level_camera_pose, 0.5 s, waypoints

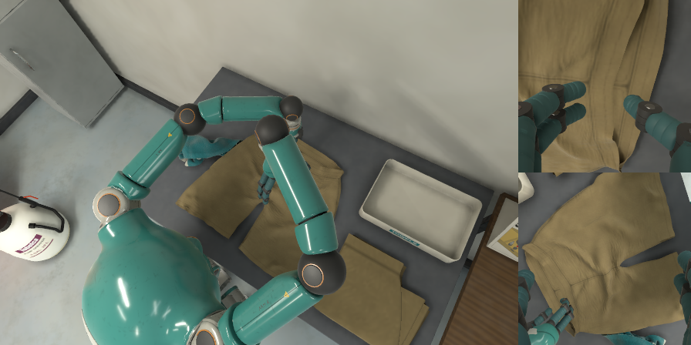R -15 848 326, 9 99 -12, -83 0 -56, 126, tips 0 -75 145, 12 74 146, -12 74 147. L 8 1066 553, -1 100 -1, 56 1 83, 35, tips 0 26 145, 12 -25 147, -12 -25 147. Base. Camera 1170, -9 92 39, 99 10 0
R496712332509599488417500444126t500500500i500500500m500500500 L502767388499600499556501583035t500500500i500500500m500500500 B500500500

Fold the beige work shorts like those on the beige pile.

Ri500499500m500499500 L506788386499600499553501585035i500499500m500499500
